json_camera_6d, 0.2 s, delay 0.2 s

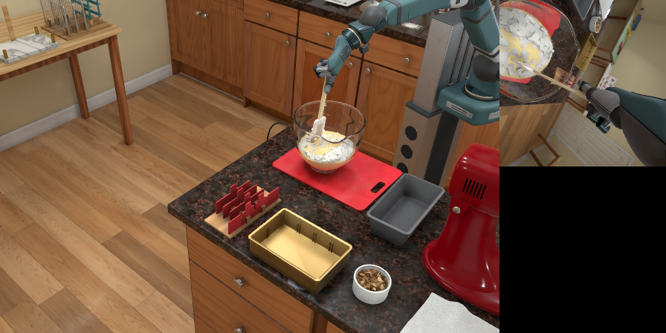R 174 -279 1508, -84 22 50, -15 79 -59, 0, tips 66 95 79, 23 46 59, 5 45 54. Base. Camera 1915, 1 -80 -60
{"arm": {"position": [0.174, -0.279, 1.508], "rotation": [0.521, 0.571, 0.635, -0.146, 0.792, -0.592], "gripper": 0.000, "thumb": [0.066, 0.095, 0.079], "index": [0.023, 0.046, 0.059], "middle": [0.005, 0.045, 0.054]}, "base": [0.000, 0.000, 0.000]}

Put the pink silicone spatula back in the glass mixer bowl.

{"arm": {"position": [0.207, -0.229, 1.519], "rotation": [0.597, 0.582, 0.552, -0.151, 0.757, -0.635], "gripper": 0.000, "thumb": [0.065, 0.095, 0.080], "index": [0.023, 0.047, 0.058], "middle": [0.005, 0.046, 0.053]}, "base": [0.000, 0.000, 0.000]}
